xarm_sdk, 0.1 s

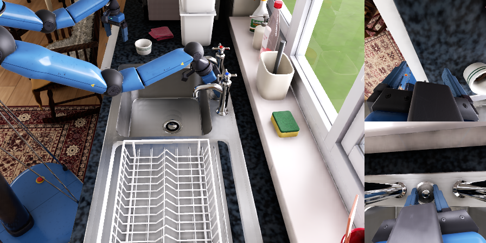R 731 -557 204, 40 -30 -87, -60 -80 0, 40. L 711 85 210, 0 0 -100, 25 -97 0, 94. Camera -98 -1121 1006, 52 48 -71, 68 -73 1
right.set_servo_cartesian([731.1, -557.1, 203.6, 180.0, -29.8, -36.6])
right.set_gripper_position(358)
left.set_servo_cartesian([711.5, 85.2, 210.4, -179.8, -0.2, 14.7])
left.set_gripper_position(850)

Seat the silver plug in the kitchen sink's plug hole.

right.set_servo_cartesian([730.9, -557.3, 202.7, 180.1, -30.2, -36.7])
right.set_gripper_position(0)
